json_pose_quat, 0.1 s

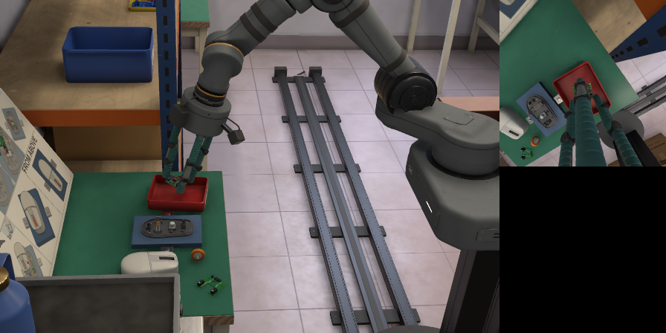R 635 -83 47, 30 0 -95, 9 -100 3, 46. Camera 610 1131 851, -9 -84 -54, -100 8 4
{"arm": {"position": [0.635, -0.083, 0.047], "rotation": [0.006, 0.987, 0.046, 0.151], "gripper": 0.046}}

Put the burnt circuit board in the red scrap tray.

{"arm": {"position": [0.635, -0.083, 0.035], "gripper": 0.037}}
